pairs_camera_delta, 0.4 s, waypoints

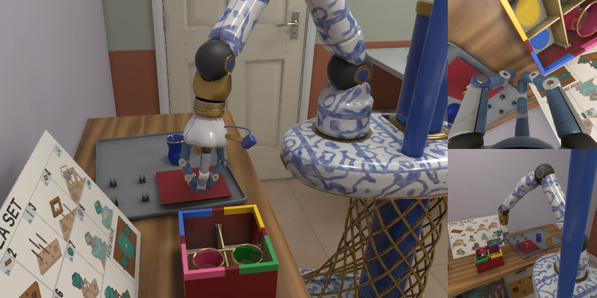R -49 72 843, -13 93 33, -79 10 -60, 8, tips 0 -21 146, 7 3 146, -7 3 146. Base. Camera 584, 0 -89 -46

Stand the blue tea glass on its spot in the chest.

position x=-32 y=-61 z=+137 rotation rx=+1.7 ry=+24.8 rz=+12.4 grip=-2 thumb thumb_x=+0 thumb_y=-1 thumb_z=+0 index index_x=-2 index_y=+0 index_z=-1 middle middle_x=+2 middle_y=-1 middle_z=+0 | base forward=+0 left=+0 turn_left=+0.0
